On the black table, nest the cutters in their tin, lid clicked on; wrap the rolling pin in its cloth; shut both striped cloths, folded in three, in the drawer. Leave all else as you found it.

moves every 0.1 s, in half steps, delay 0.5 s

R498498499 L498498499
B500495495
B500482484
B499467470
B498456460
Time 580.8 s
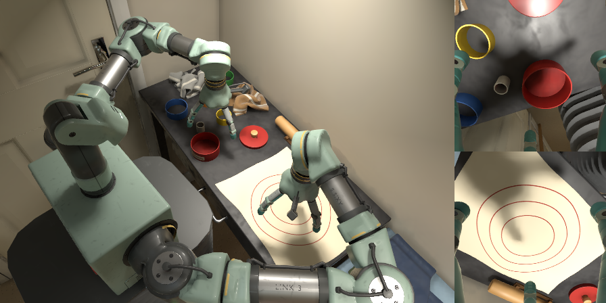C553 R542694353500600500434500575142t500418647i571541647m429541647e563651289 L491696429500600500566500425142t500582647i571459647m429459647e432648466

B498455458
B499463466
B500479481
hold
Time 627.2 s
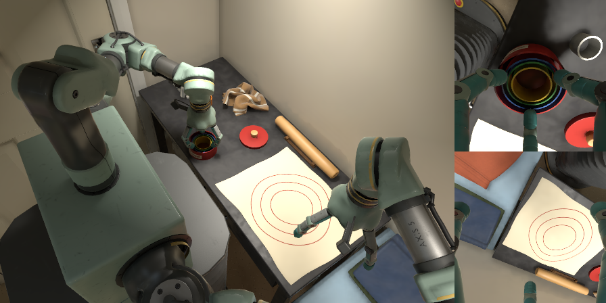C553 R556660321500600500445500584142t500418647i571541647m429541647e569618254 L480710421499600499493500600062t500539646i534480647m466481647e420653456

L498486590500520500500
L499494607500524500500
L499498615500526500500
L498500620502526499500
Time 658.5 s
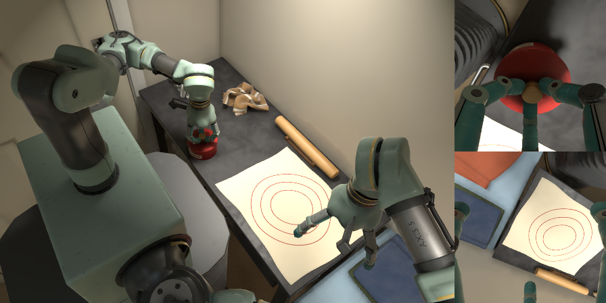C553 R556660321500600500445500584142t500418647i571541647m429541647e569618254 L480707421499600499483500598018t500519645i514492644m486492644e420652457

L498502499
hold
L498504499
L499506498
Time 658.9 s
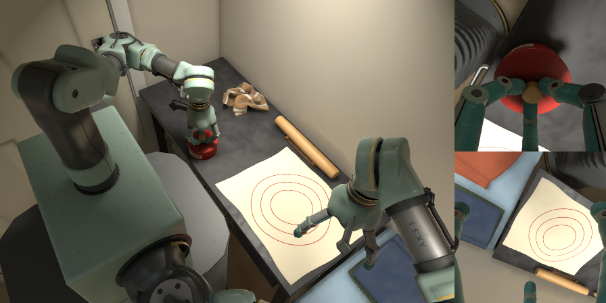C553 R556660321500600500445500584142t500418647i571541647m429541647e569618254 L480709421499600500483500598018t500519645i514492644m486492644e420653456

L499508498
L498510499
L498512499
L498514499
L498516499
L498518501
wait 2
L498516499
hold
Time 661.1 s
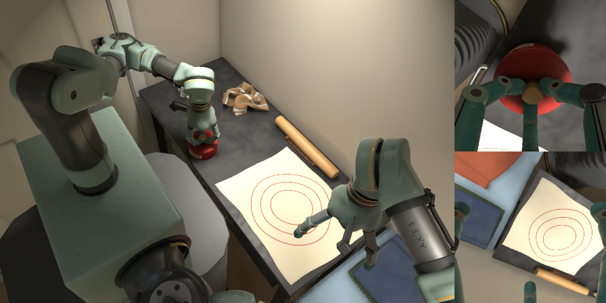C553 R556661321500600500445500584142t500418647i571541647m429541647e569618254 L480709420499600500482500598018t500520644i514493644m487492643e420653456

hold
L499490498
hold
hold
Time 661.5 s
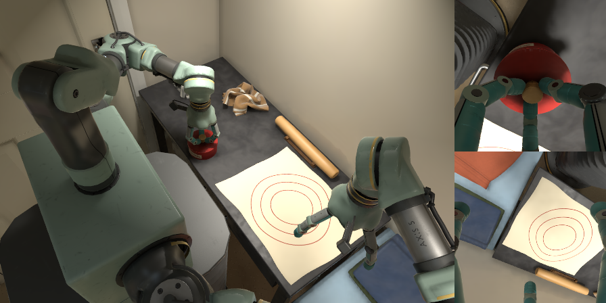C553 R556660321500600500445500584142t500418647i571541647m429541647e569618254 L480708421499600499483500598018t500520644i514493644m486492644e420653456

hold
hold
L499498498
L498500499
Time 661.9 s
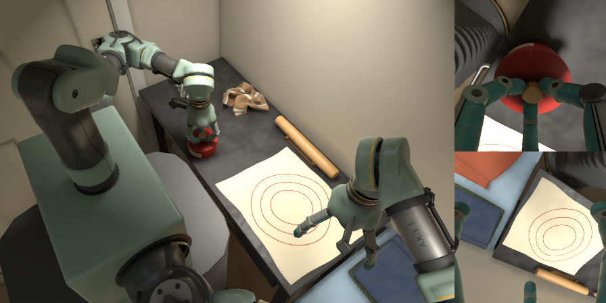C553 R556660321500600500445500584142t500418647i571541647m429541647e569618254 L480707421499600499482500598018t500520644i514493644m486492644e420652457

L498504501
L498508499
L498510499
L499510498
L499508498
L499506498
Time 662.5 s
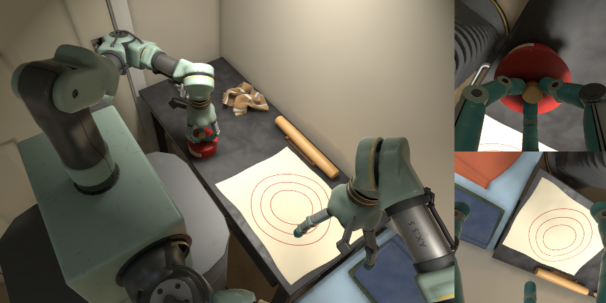C553 R556660321500600500445500584142t500418647i571541647m429541647e569618254 L480707420499600499483500598018t500520644i514493644m486492644e420652457

hold
hold
hold
hold
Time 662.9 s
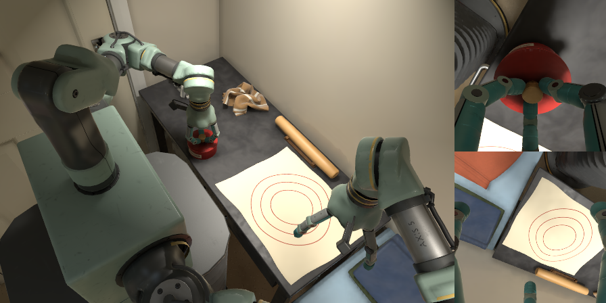C553 R556660321500600500445500584142t500418647i571541647m429541647e569618254 L480709421499600499483500598018t500520644i514493644m486492644e420653456

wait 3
Lt500492497i490505494m510505494
Lt500494498i492504496m508504496
Lt500497499i496502498m504502498
Lt500499500i499500500m501500500
Lt500501500i501499500m499499500
Lt500503500i502499500m498499500
Li503499500m497499500
Lt500502500i502499500m498499500
Li504497501m496498501
hold
Lt500505501i506496501m494496501
Lt500505501i506496501m494496501
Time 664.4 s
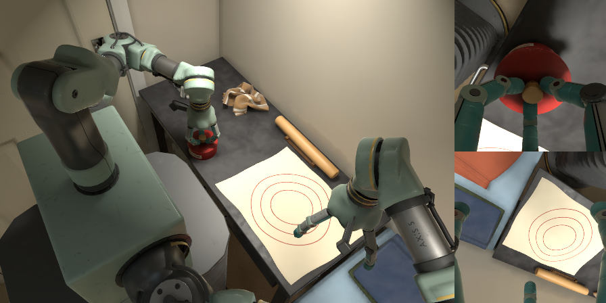C553 R556660321500600500445500584142t500418647i571541647m429541647e569618254 L480709421499600500483500598022t500522645i515492644m485491644e420653456

Lt500506501i505497501m495497501
Lt500505501m497498501
Lt500505501i503498501m498499501
Lt500504501i503498501m498499501
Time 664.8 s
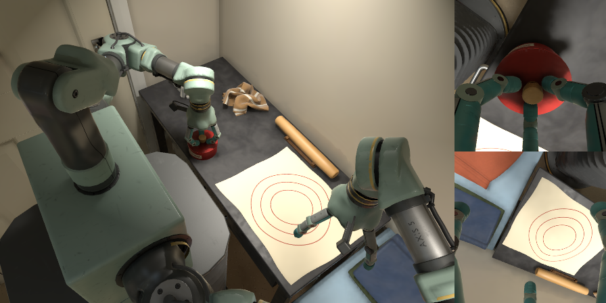C553 R556660321500600500445500584142t500418647i571541647m429541647e569618254 L480709421499600499483500598029t500524645i519489645m481490645e420653456

Lt500503501i503498501
Lt500502501m498499501
Lt500499500i499501500m501500500
Lt500495499i494503498m505503498
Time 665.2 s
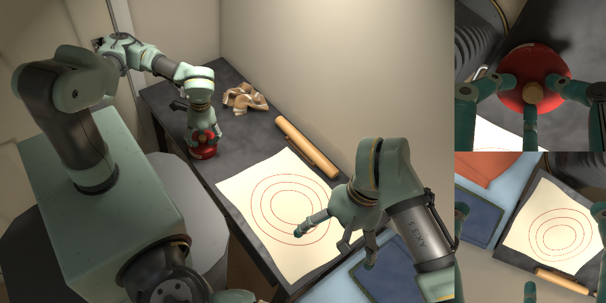C553 R556660321500600500445500584142t500418647i571541647m429541647e569618254 L480709421499600500483500598040t500529646i524486646m476486646e420653456

Lt500492498i490506497m509505497
L498498499t500494498i493504497m507504497
L499492498t500499500i499500500m500500501
L499482498t500506501i508495502m491495502
L502470499t500508502i511494503m489494503
L502460499t500508501i510494502m490494502
L504450499
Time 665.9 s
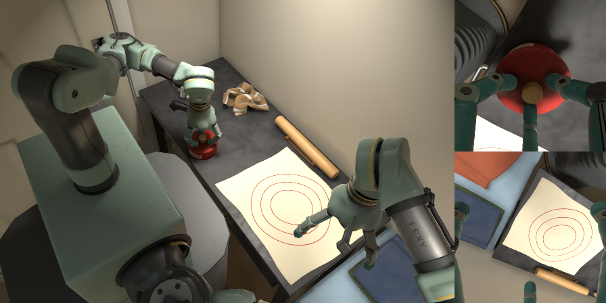C553 R556660321500600500445500584142t500418647i571541647m429541647e569618254 L480709421499600500482500598038t500529646i523487645m478487645e420653456

L504448501t500505500i505497500m495497500
L504448499
L502456499t500503500i503499500
L502464499i502499500
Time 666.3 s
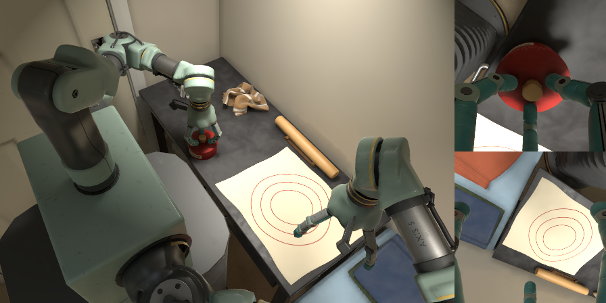C553 R556660321500600500445500584142t500418647i571541647m429541647e569618254 L480708421499600499483500598041t500530646i524486646m476486646e420653456

L501474498
Lm499500500
L499492498
hold
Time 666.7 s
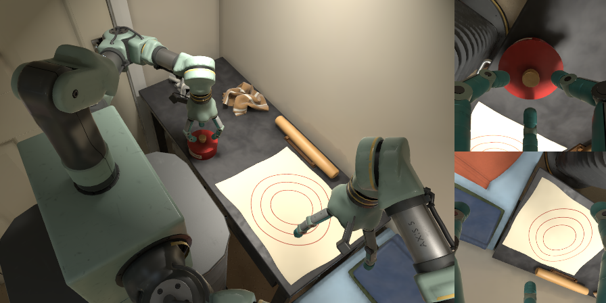C553 R556660321500600500445500584142t500418647i571541647m429541647e569618254 L481701421500600499483500598057t500537646i531482646m469482647e422649457

hold
E498500
E482502
E453506
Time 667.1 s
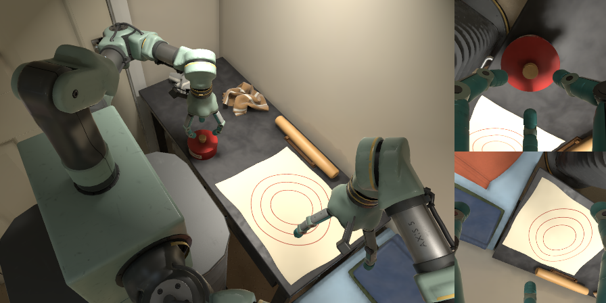C553 R556660321500600500445500584142t500418647i571541647m429541647e569618254 L482696421499600499483500598060t500538646i533481646m468481647e423647458

E418511
E391516
E379517
E387516
E413512
hold
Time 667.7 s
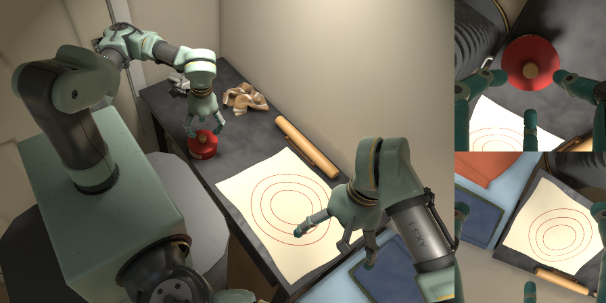C553 R556660321500600500445500584142t500418647i571541647m429541647e569618254 L482696421499600499483500598060t500538646i533481646m467481647e423647458

hold
hold
hold
hold
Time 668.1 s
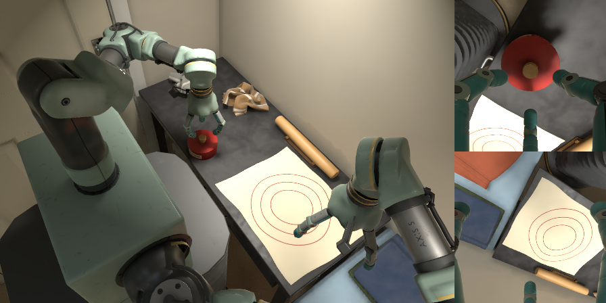C553 R556660321500600500445500584142t500418647i571541647m429541647e569618254 L482696421499600499483500598060t500538646i533481646m467481647e423647458

hold
hold
L510498499501500498500
L527500499502500497500t500501500i501499500m499499500
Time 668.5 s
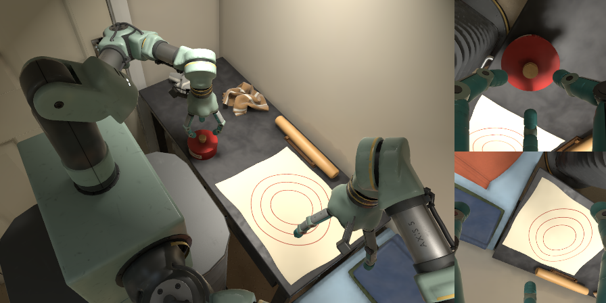C553 R556660321500600500445500584142t500418647i571541647m429541647e569618254 L482696421499600499483500598060t500538646i533481646m467481647e423647458

L553502499504502493500
L578506499506502492500t500502500i502499500m498499500
L600508497508504491500
L615508497509504489500t500502500i502499500m498499500
L622508497509506489500
L624510498508504488500t500502500i502499500m498499500
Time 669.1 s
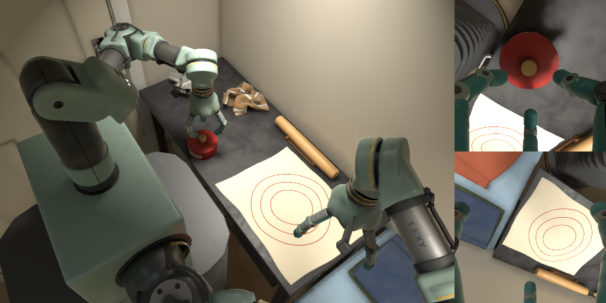C553 R556660321500600500445500584142t500418647i571541647m429541647e569618254 L483696421500600500483500598060t500538646i533481646m467481647e424647458

L624510498509504487500
L624510498509504487500t500502500i502499500m498499500
L624510498509506487500e594496466
L624510498510506488500t500502500i502499500m498498500e593488465
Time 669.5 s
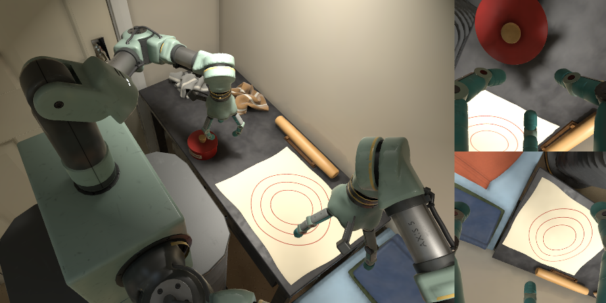C553 R556661321500600500445500584142t500418647i571541647m429541647e569618254 L499698421505600504484497599065t500541646i535480646m465480647e435648456

L625510499510506488500e590486461
L626510497509504487500t500502500i502499500m498499500e590482459
L625510499509504487500e585486455
L624508498509504487500t500502500i502499500m498499500e584494450
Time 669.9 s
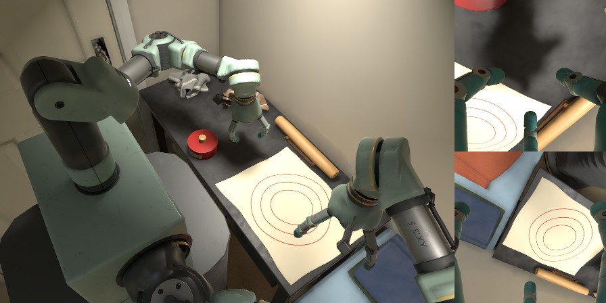C553 R556660321500600500445500584142t500418647i571541647m429541647e569618254 L518700421511599507486494599069t500542646i537479646m463479646e450650453

L618508499509504487500e581498446
L609508498508506488500e576492447
L588506498507504490500e561492454
L565504500506504492500
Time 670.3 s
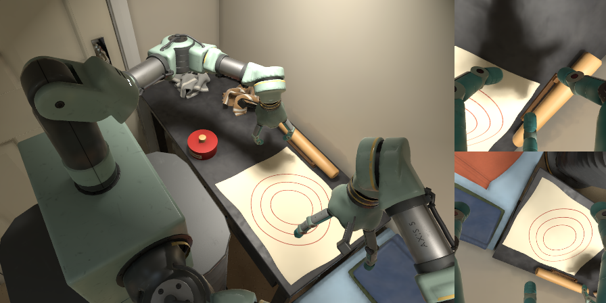C553 R556660321500600500445500584142t500418647i571541647m429541647e569618254 L535701421516598511489490599072t500544646i538478646m462478646e464648447

L539500499
hold
hold
hold
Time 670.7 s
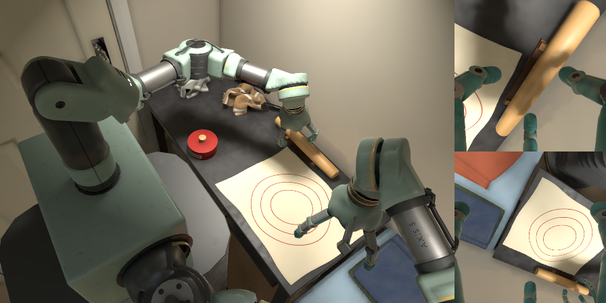C553 R556661321500600500445500584142t500418647i571541647m429541647e569618254 L556703421522596515490487599076t500546646i540477646m460477646e476646440

hold
hold
hold
hold
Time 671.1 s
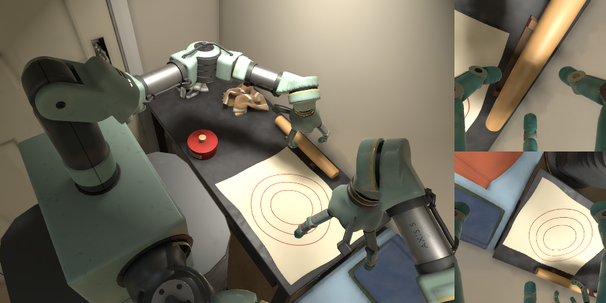C553 R556661321500600500445500584142t500418647i571541647m429541647e569618254 L563704421525595517491485598076t500546646i540477646m460477646e481646435

L494496501
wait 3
L497498501
hold
hold
L497500501
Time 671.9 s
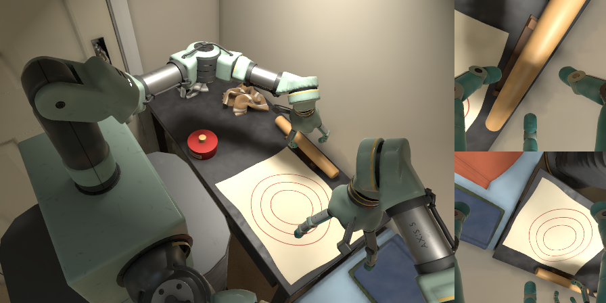C553 R556661321500600500445500584142t500418647i571541647m429541647e569618254 L563704421525595517491485598076t500546646i540477646m460477646e481646435

L499504502
L501512503
L502520504
L504526505
L506530506
L507532507
L507534507
L506532506
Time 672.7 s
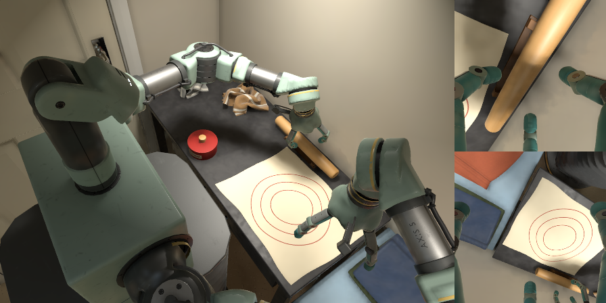C553 R556661321500600500445500584142t500418647i571541647m429541647e569618254 L563705421525595517491485598076t500546646i540477646m460477646e481646435

L506530506
L503524502
L503516502
hold
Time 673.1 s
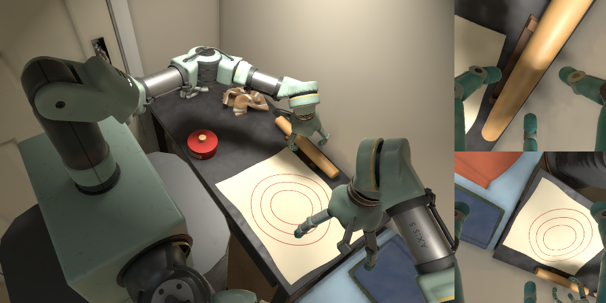C553 R556661321500600500445500584142t500418647i571541647m429541647e569618254 L564709422525595517491485598076t500546646i540477646m460477646e482649434

L499502502
hold
hold
hold
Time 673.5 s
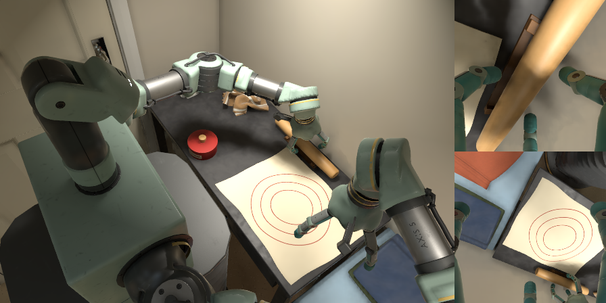C553 R556661321500600500445500584142t500418647i571541647m429541647e569618254 L565715423525595517491485598076t500546646i540477646m460477646e482652432

Lt500498500i497502500m503502500
Lt500492499i490506499m510506499
Lt500497500i496502500m504502500
Lt500501500i501499500m499499500
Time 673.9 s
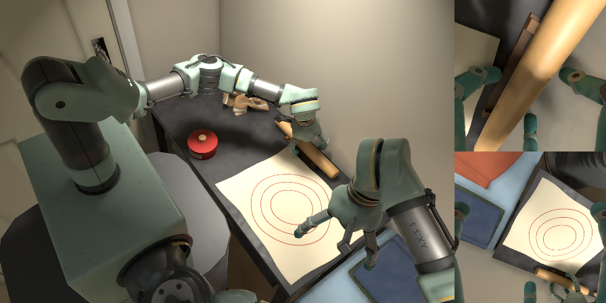C553 R556661321500600500445500584142t500418647i571541647m429541647e569618254 L566716423525595517491485598076t500546646i540477646m460477646e483653432

Lt500501501i501499501m498499501
hold
Li498501500m502501500
Lt500492498i489507497m511506497
Lt500484496i480512494m520512494
Lt500480494i476514491m524514491
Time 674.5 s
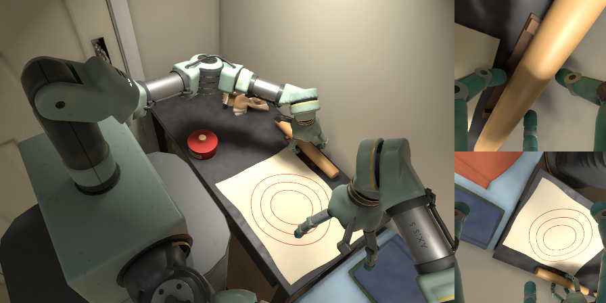C553 R556661321500600500445500584142t500418647i571541647m429541647e569618254 L566716423525595517491485598066t500542646i535480646m465480646e483653432

Lt500493498i489506497m510505497
Lt500500501i494503499m502497501
Li493504498m500495501
hold
Lt500488497i482511494m513503496
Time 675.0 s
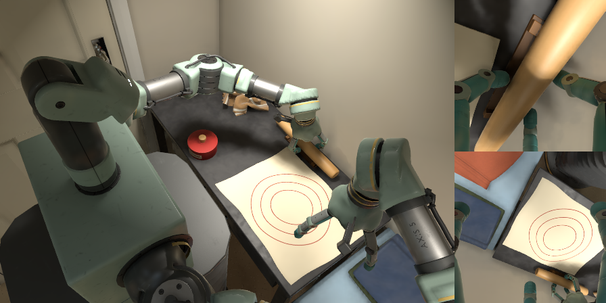C553 R556661321500600500445500584142t500418647i571541647m429541647e569618254 L566716423525595517491485598056t500537646i531482646m470483645e483653432

Lt500483494i476514490m519507492
Lm519507492
Lt500485495i473516488m517505493
Lt500488496i473518488m514501496
Li474518488m513499496
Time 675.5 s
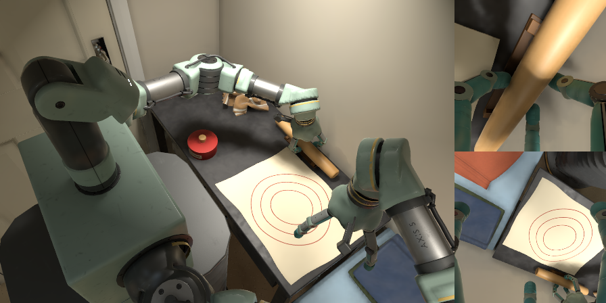C553 R556661321500600500445500584142t500418647i571541647m429541647e569618254 L566716423525595517491485598044t500531645i529483645m476490644e483653432

Lm512497497
Lt500491496i476517489m511496497
Lt500492497i477517490m510495498
Li478516490m509493498
